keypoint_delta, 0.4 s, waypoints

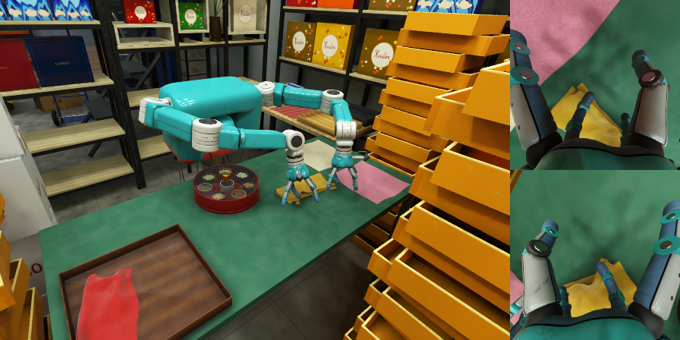R 193 598 807, 23 95 -22, -65 32 69, 68, tips 0 -70 123, 96 0 108, 0 11 123, -83 0 119. L 368 601 914, 8 99 -11, 60 -14 -79, 67, tips 0 70 123, 97 0 108, 0 -10 123, -75 0 122. Base. Camera 648, 2 52 85, 100 -4 0

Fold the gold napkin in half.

R496501514485515516484498509t500500500i500500500m500500500r498500499 L483503518497503508500500499t500500500i500500500m500500500 B500500500
